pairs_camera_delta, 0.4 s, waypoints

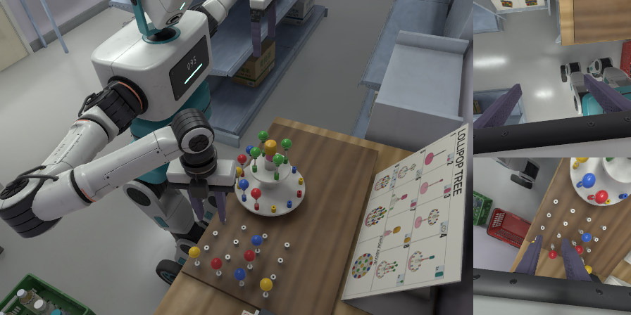R -57 128 766, 7 67 74, 99 5 -14, 39. L 93 -385 1128, 6 68 73, -40 68 -61, 128. Base. Camera 823, -6 -68 -73

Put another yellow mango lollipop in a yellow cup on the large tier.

R: position x=-46 y=+62 z=+2 rotation rx=+0.2 ry=+6.4 rz=+7.5 | L: rotation rx=+0.1 ry=+0.0 rz=-0.1 | base forward=+0 left=+0 turn_left=+0.0
